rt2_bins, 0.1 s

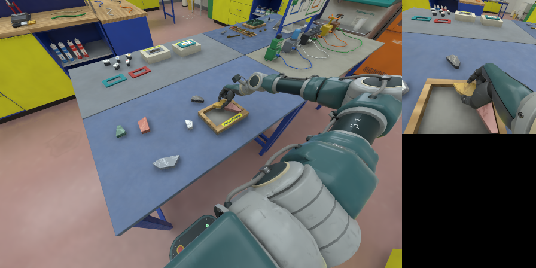R 503 -470 52, 14 46 -88, 95 -32 -2, 20, tips 15 23 124, 16 69 125, 6 45 62, -10 43 56, -22 42 51. Base. Camera 111 -50 545, 48 -35 -81, -59 -81 0

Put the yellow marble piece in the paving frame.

0 128 126 127 128 128 128 243 128 128 128 128 128 128 128 128 128 128 128 128 128 128 128 128 128 128
